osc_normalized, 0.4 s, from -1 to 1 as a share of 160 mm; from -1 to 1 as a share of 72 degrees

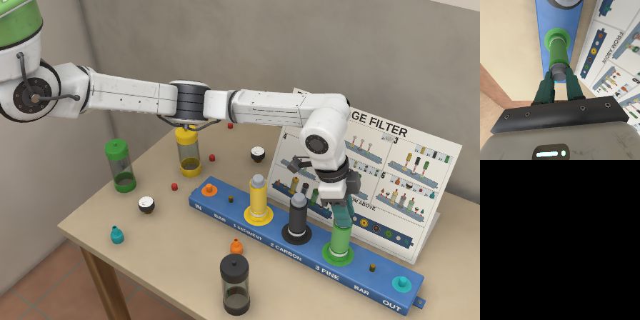R 593 -538 168, 3 -30 -95, 99 13 0, 25. Base. Camera -144 -689 1002, 65 35 -68, 45 -89 -3

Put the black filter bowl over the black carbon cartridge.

[0.000, 0.000, 0.000, 0.000, 0.000, 0.000, 0.16, 0.000, 0.000, 0.000]
